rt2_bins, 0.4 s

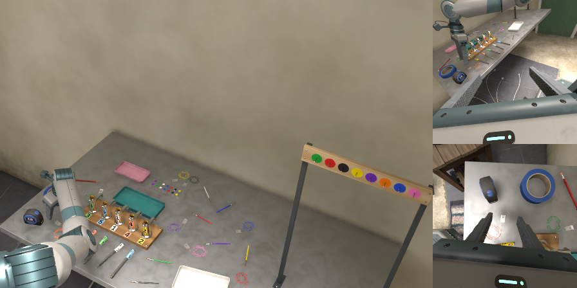R 771 -246 855, 30 21 -93, 57 -82 0, 65. L 523 72 994, -6 -86 -50, -99 10 -5, 128. Base. Camera -714 -339 2347, 72 -29 -63, -33 -94 5

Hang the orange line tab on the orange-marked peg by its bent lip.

0 137 136 99 126 132 128 195 129 129 128 128 128 128 0 128 128 128
